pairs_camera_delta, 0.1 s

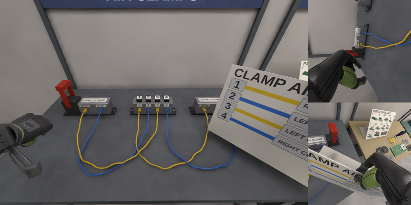R 437 -27 365, -23 80 55, 76 -21 62, 0, tips 14 34 124, 23 47 125, 6 48 124, -10 42 56, -22 42 51. L -397 119 454, -60 46 65, -36 57 -74, 15, tips 15 -25 124, 15 -68 125, 7 -43 74, -10 -40 66, -21 -39 59. Base. Head 0 37. Camera 533, 0 -80 -61

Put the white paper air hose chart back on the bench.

R: position x=-22 y=-5 z=+6 rotation rx=-0.1 ry=-7.5 rz=-5.4 thumb thumb_x=+2 thumb_y=+15 thumb_z=-6 index index_x=-1 index_y=-5 index_z=-3 middle middle_x=+0 middle_y=-4 middle_z=-2 ring ring_x=+0 ring_y=+0 ring_z=+1 little little_x=+1 little_y=-1 little_z=+1 | L: position x=+0 y=+0 z=+0 grip=+1 thumb thumb_x=+0 thumb_y=+0 thumb_z=+0 index index_x=+0 index_y=+0 index_z=+0 middle middle_x=+0 middle_y=+0 middle_z=+0 ring ring_x=+0 ring_y=+0 ring_z=+0 little little_x=+0 little_y=+0 little_z=+0 | base forward=+0 left=+0 turn_left=+0.0
